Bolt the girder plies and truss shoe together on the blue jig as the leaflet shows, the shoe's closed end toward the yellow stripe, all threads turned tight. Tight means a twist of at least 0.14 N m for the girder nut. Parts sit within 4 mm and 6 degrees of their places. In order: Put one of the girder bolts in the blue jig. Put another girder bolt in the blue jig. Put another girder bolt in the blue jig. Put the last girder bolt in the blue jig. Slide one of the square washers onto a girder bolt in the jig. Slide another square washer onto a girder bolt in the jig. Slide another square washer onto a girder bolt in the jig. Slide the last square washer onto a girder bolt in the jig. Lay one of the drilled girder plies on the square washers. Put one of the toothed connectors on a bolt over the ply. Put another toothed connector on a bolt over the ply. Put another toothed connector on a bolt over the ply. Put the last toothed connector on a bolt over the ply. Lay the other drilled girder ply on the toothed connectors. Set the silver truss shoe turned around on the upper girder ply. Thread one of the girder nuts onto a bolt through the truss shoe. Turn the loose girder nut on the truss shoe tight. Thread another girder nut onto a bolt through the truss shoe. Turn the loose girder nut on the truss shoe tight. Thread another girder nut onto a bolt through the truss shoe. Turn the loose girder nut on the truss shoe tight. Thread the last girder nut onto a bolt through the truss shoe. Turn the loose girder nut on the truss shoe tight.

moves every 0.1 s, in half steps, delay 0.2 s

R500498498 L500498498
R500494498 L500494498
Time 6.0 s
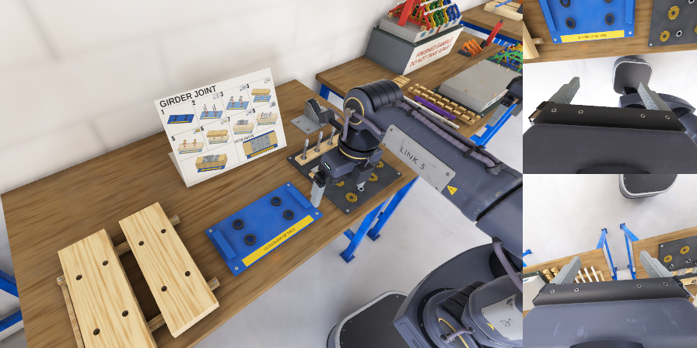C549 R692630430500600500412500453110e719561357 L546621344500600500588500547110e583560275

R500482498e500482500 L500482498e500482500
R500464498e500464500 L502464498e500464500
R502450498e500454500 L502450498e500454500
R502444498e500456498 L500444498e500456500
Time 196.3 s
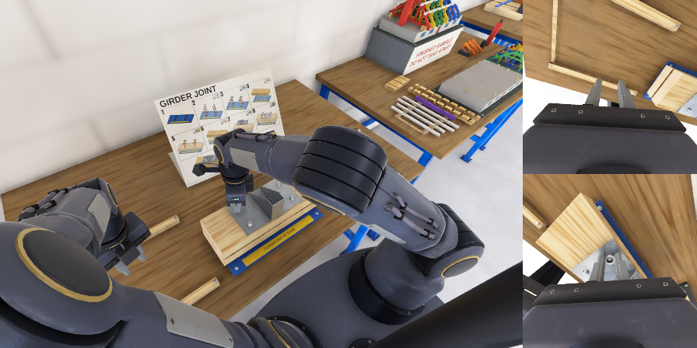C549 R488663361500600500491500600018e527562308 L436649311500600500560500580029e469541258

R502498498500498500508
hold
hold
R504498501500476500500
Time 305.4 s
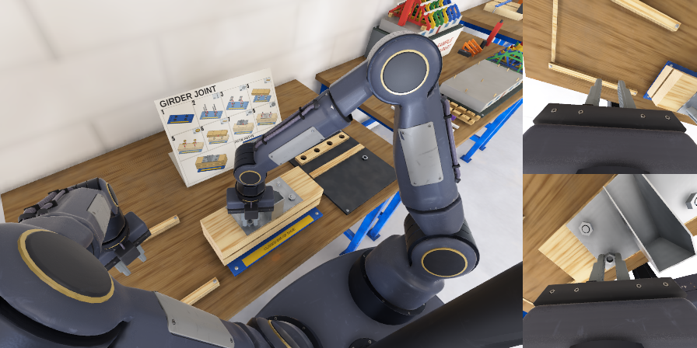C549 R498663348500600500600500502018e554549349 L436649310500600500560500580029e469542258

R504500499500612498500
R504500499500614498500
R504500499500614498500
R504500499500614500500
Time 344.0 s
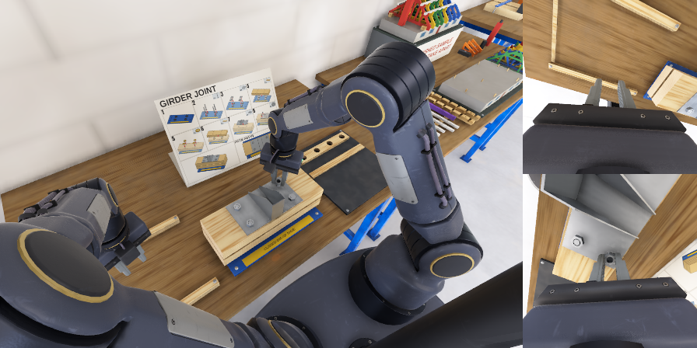C549 R518663384500600500409500542018e543550334 L436649311500600500560500580029e469542258

R503504496500616500500
R503504496500610500500
R503502496500572500500
R502502498500528500500
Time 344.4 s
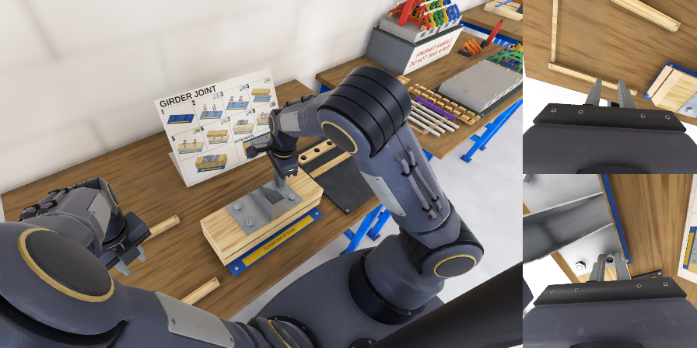C549 R518663384500600500470500595018e535554326 L436649311500600500560500580029e469542258

hold
hold
R502502498500500502510
R502502498500500502508
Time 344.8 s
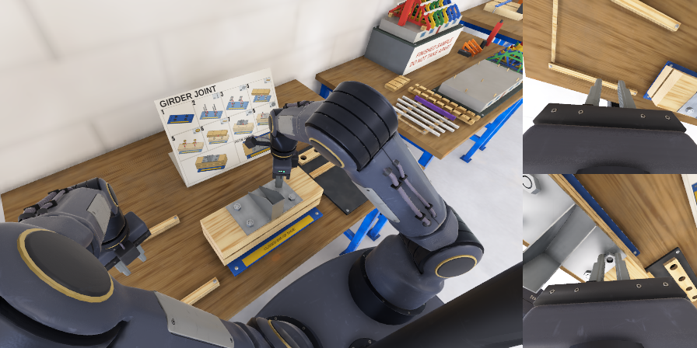C549 R518663384500600501502499600018e532557323 L436649311500600500560500580029e469542258

hold
hold
hold
hold
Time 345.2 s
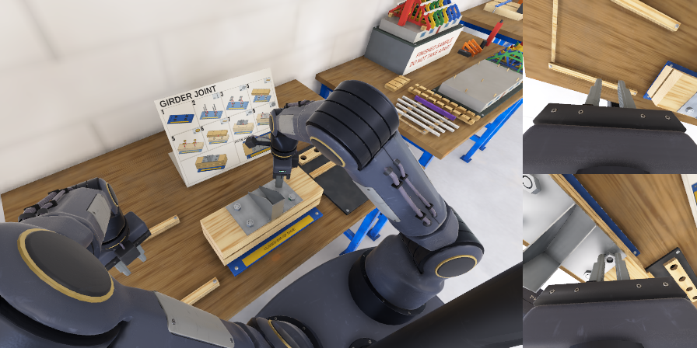C549 R518663384500600500502500600025e532557323 L436649311500600500560500580029e469542258

R502500498500492500500
R502500498500456500500
R502498498500416500500
R504498501500392500500e534478532
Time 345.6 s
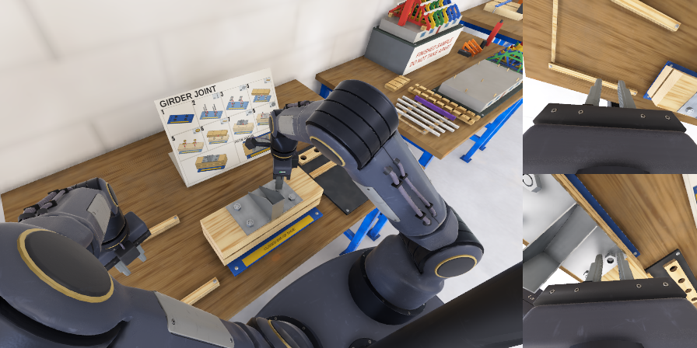C549 R518663384500600500497500600026e532557323 L436649311500600500560500580029e469542258

R504498501500386500500
R502498498500390500500
R500498498500390500500
R502498498500388500500
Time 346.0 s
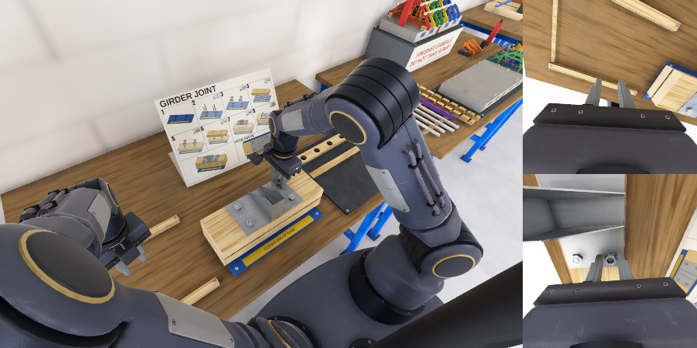C549 R518663384500600500429500570026e539552329 L436649311500600500560500580029e469542258

R502498500500390500500
R502498500500390500500
R502498500500392500500e529494533
R502498498500392500500
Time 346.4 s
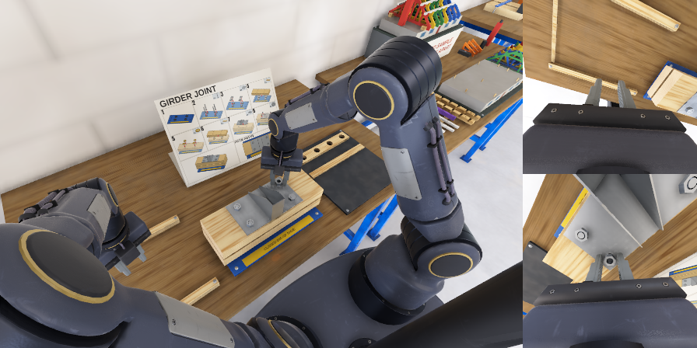C549 R517663384500600500400500496026e547548337 L436649311500600500560500580029e469542258

R502500498500390500500
R502498498500390500500
R502498500500388500500
R502498500500388500500
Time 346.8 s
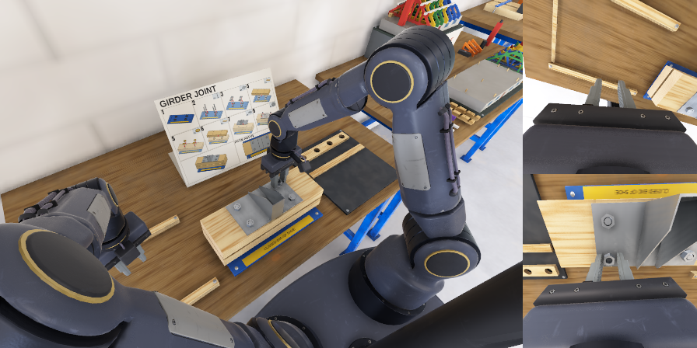C549 R517663384500600500432500426026e554547344 L436649311500600500560500580029e469542258

R502498498500390500500
R502498498500388500500e524504528
R502500498500388500500
R502498500500390500500
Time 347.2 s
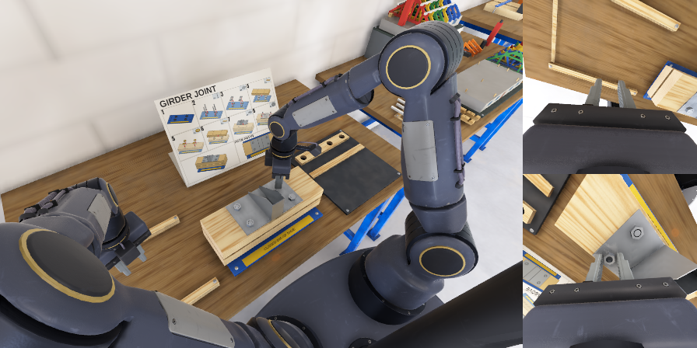C549 R517663384500600500507500400026e561547351 L436649311500600500560500580029e469542258

R502498500500390500500
R502498498500390500500
R502500498500390500500
R502498498500390500500
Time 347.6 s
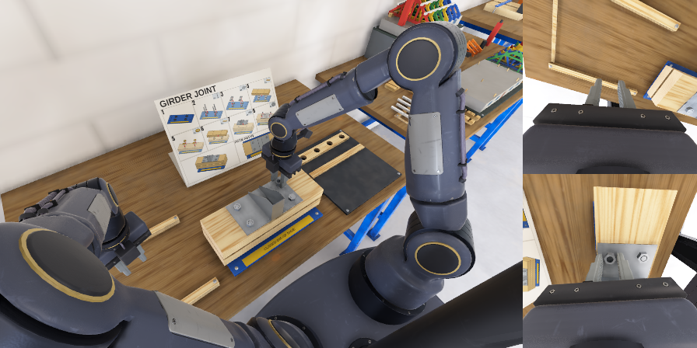C549 R517663384500600500577500436026e566549357 L436649311500600500560500580029e469542258

R502498500500390502500e519510523
R500498498500390502500
R500498498500398500500
R502500498500432500500
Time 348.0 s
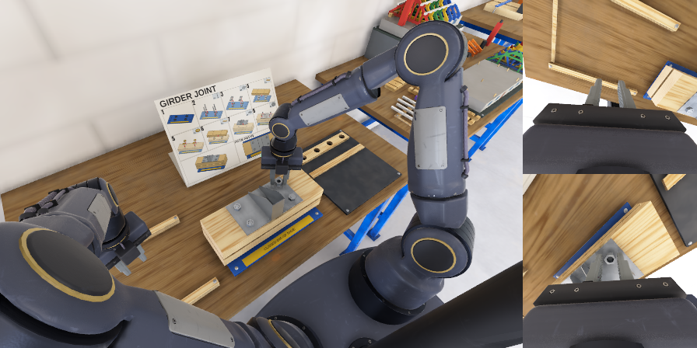C549 R517663384500600500599500510026e571551363 L436649311500600500560500580029e469542258

hold
R502500498500496500500
hold
R502498500500500500474
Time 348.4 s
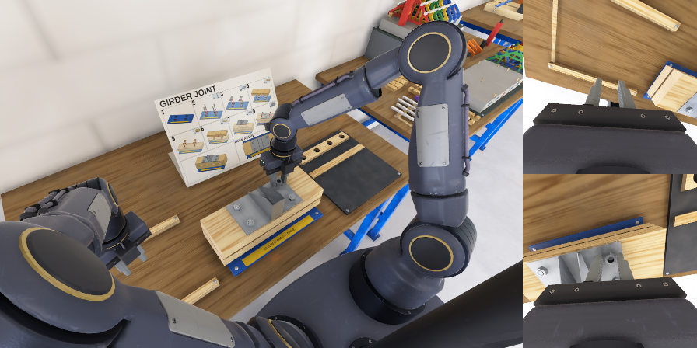C549 R517663384500600500587500549026e573552366 L436649311500600500560500580029e469542258

hold
hold
hold
hold
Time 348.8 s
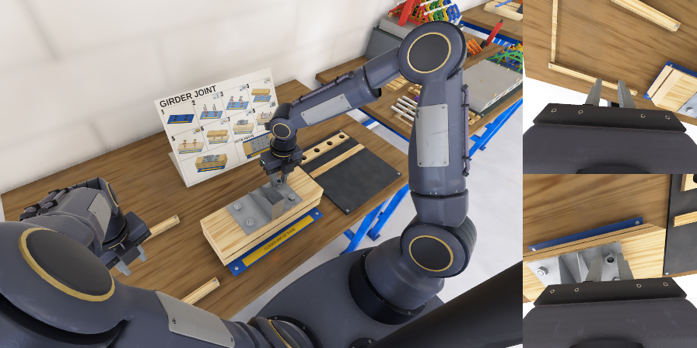C549 R517663384500600500587500549020e573552366 L436649311500600500560500580029e469542258

hold
R500498498500508500500
R500500498500546500500
R500500498500588500500
R502500498500608500500
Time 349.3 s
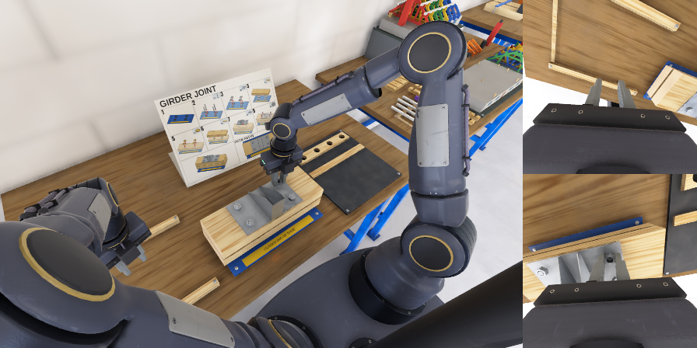C549 R517663384500600500588500547018e573552366 L436649311500600500560500580029e469542258

R502500498500612500500
R500500498500612500500
R500500498500616500500e468490469
R500500498500616500500
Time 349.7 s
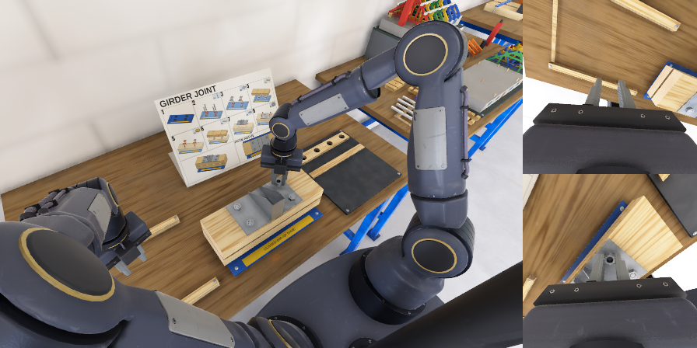C549 R517663384500600500598500479018e570550362 L436649311500600500560500580029e469542258

R500500498500614500500
R500500498500612500500
R500500498500614500500
R500500498498612502500
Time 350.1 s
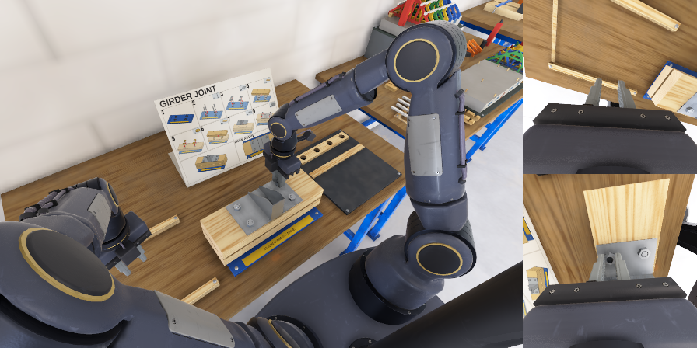C549 R517663384500600500550500414018e564548355 L436649311500600500560500580029e469542258

R502500498498616502500
R502500498500612500500e465500466
R500500498500614500500
R500500498500614500500
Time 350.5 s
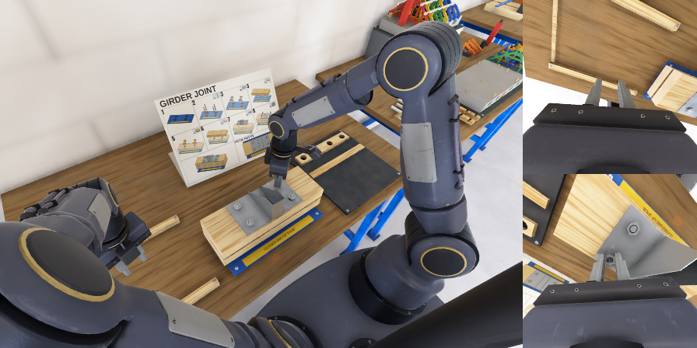C549 R517663384500600500470500404018e559547349 L436649311500600500560500580029e469542258

R500500498500614500500
R502500498500614502500
R502500498500614502500e461510464
R500500498498614502500
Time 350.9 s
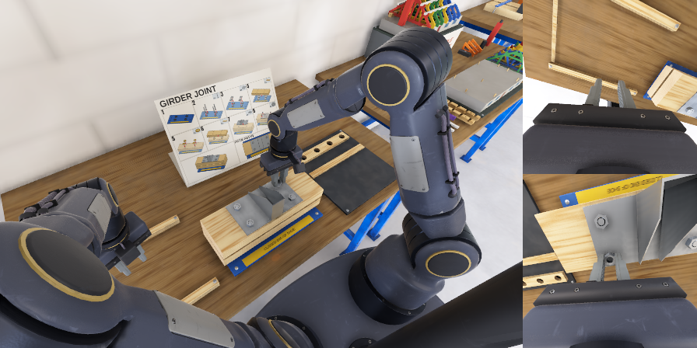C549 R517663384500600501410501456018e551547342 L436649311500600500560500580029e469542258

R500500498498612500500
R502500498500614500500
R502500498500614500500
R502500498500614500500
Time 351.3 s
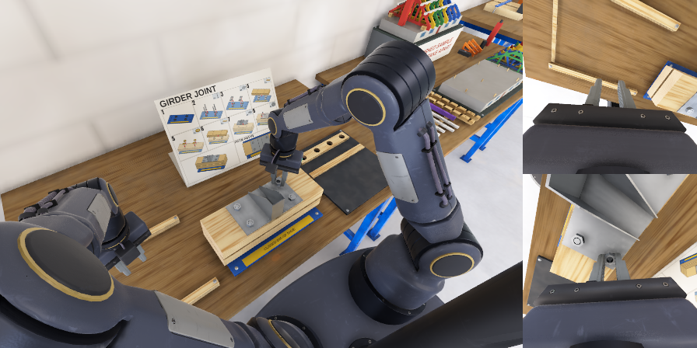C549 R517663384500600500407500537018e543550334 L436649311500600500560500580029e469541258

R502500498500612500500
R502500498500614500500e457530463
R502500498500606500500
R500498498500566500500
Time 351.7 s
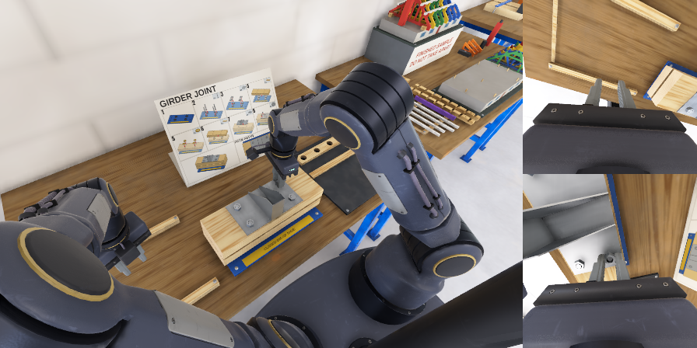C549 R517663384500600500463500593018e536554327 L436649311500600500560500580029e469541258

R502498498500526500500
hold
hold
R502498498500500502510
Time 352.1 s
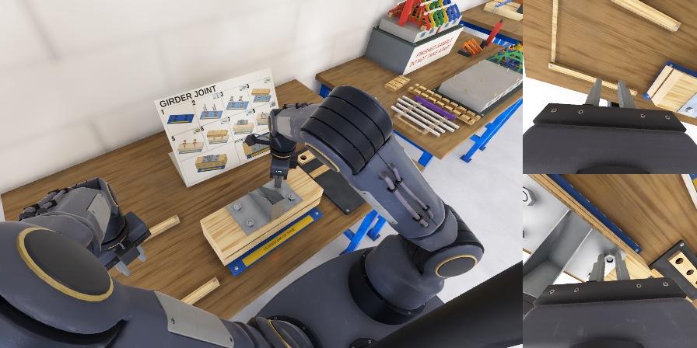C549 R517663384500600500514499599018e530558322 L436649311500600500560500580029e469541258

R502498498500500500508
hold
hold
R502500500500476502500
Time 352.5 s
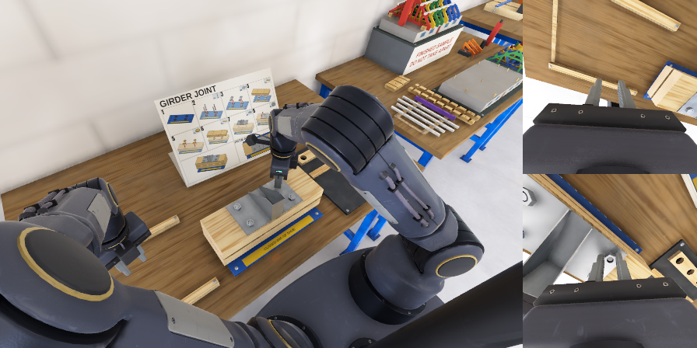C549 R517663384500600501514499599027e531558322 L436649311500600500560500580029e469541258

R502500500498434502500
R504500499500402500500
R504498499500392500500
R502498498500388500500e534480532
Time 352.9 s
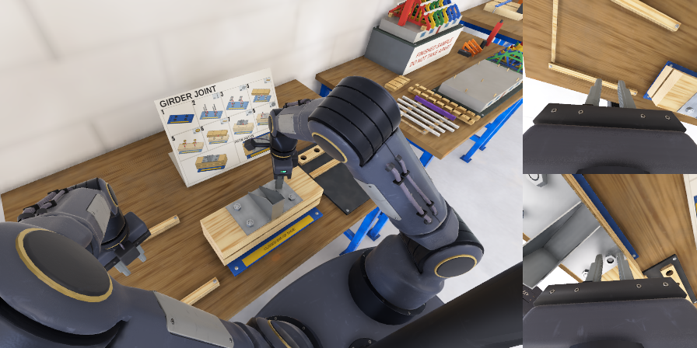C549 R517663384500600500483500599026e533556324 L436649311500600500560500580029e469541258

R502498500500390500500
R502500500500390500500
R502498500500390500500
R502498500500388500500
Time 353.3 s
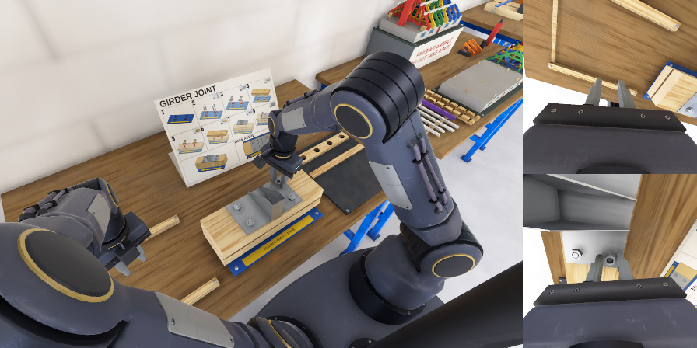C549 R517663384500600500418500557026e540551331 L436649311500600500560500580029e469542258

R502498498500390500500
R502498498500390500500
R502498498500388500500
R504500501500390500500e529498533
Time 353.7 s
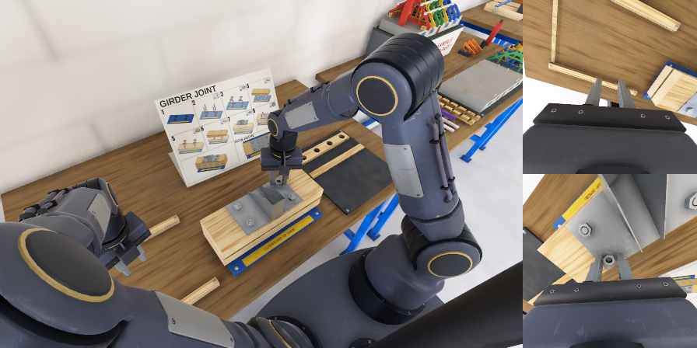C549 R517663384500600500402500479026e548548339 L436649311500600500560500580029e469542258

R504500499500392500500
R502500498500390500500
R502498498500388500500
R502498500500390500500
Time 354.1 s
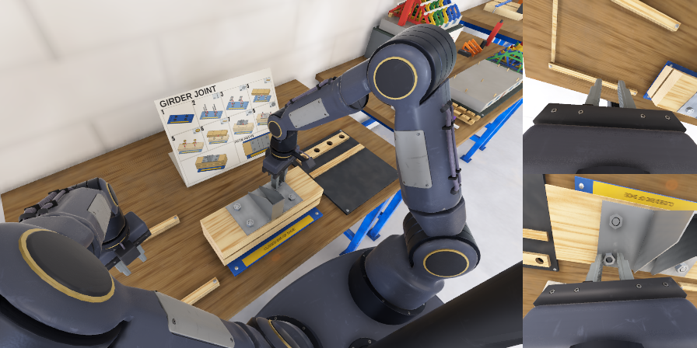C549 R517663384500600500448500415026e555547346 L436649311500600500560500580029e469542258

R502498498500390500500
R502500498500388500500e522506528
R502500498500392500500
R502498498500390500500
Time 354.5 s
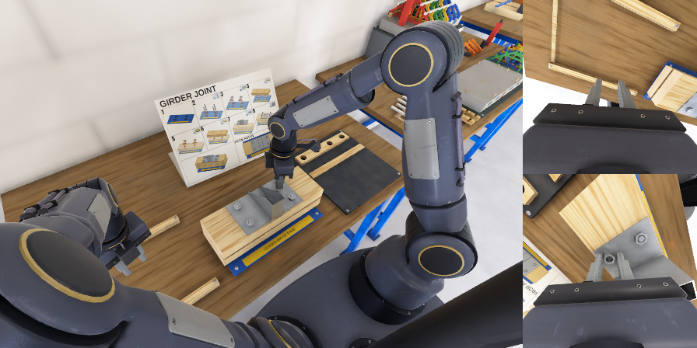C549 R517663384500600500525500403026e562547353 L436649311500600500560500580029e469542258

R502498500500390500500
R502498500500388500500
R502500498500390500500
R502500498500388500500
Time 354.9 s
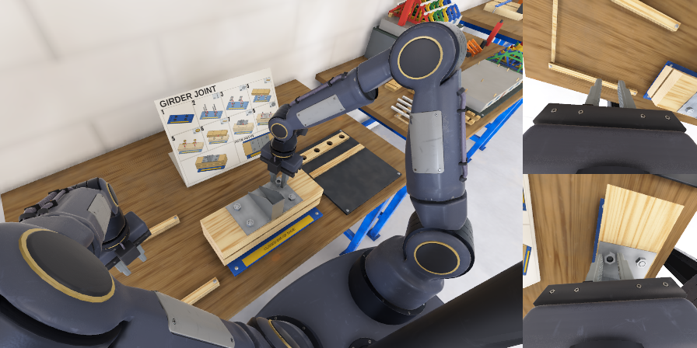C549 R517663384500600500587500450026e567549359 L436649311500600500560500580029e469542258

R502498498500388500500e519512523
R502498500500412500500
R500498498500454502500
hold
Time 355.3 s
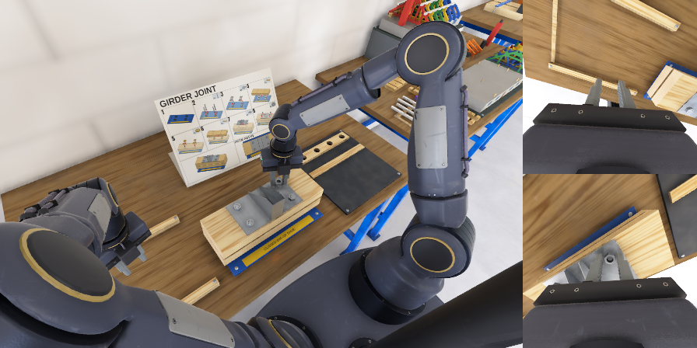C549 R517663384500600500596500527026e572551364 L436649311500600500560500580029e469542258

R502500498500500500500
hold
R502498500500500500474
hold
hold
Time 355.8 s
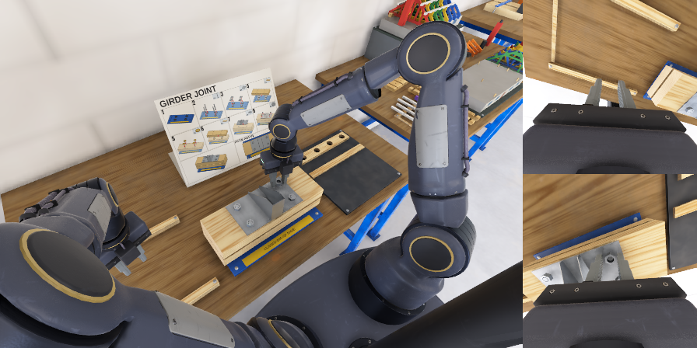C549 R517663384500600500593500538026e573552365 L436649311500600500560500580029e469542258

hold
hold
hold
R500500498500526500500
R500500498500570500500
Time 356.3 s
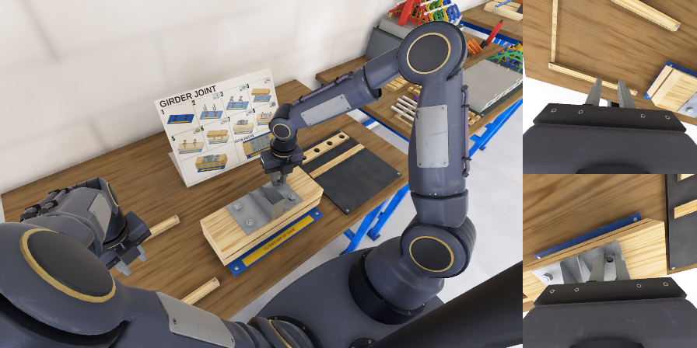C549 R517663384500600500592500538018e573552365 L436649311500600500560500580029e469542258

R500500498500602500500
R502500498500610500500
R502500498500612500500
R502500498500612500500e470490471
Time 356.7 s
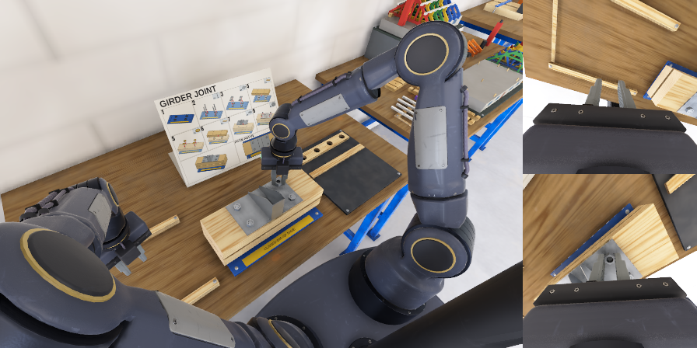C549 R517663384500600500600500496018e571551363 L436649311500600500560500580029e469542258

R500500498500614500500
R500500498500614500500
R500500498500614500500
R502500498500614500500
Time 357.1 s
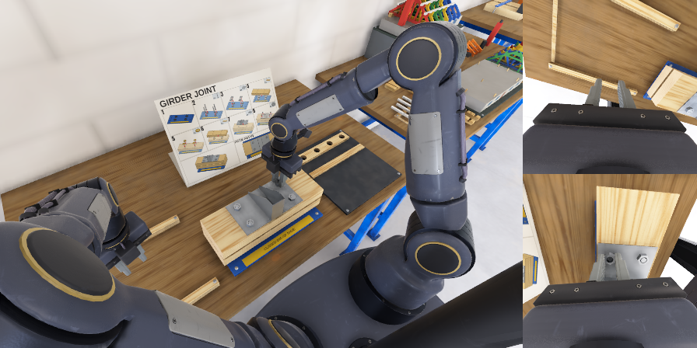C549 R517663384500600500566500424018e565548357 L436649311500600500560500580029e469542258

R502500498500614500500
R502500498500612502500e466498468
R500500498500614500500
R500500498500614500500
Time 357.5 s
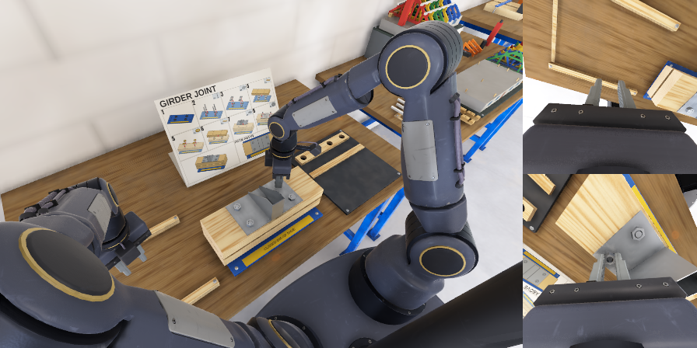C549 R517663384500600501489501401018e560547351 L436649311500600500560500580029e469542258

R500500498498614500500
R502500498500614502500
R502500498500612502500
R502500498500612502500
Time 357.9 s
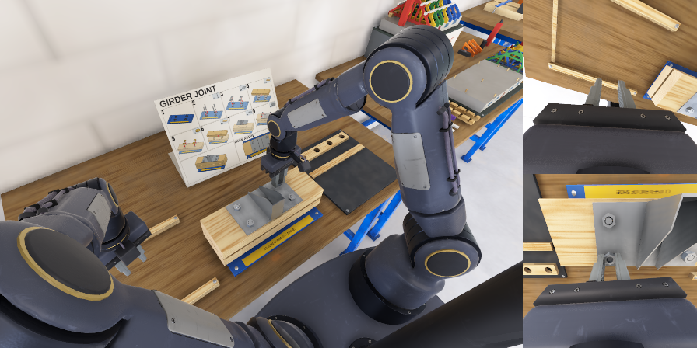C549 R517663384501600500419501441018e552547343 L436649311500600500560500580029e469541258

R500500498500614500500e460514461
R500500498500614500500
R500500498500612500500
R502500498500612502500
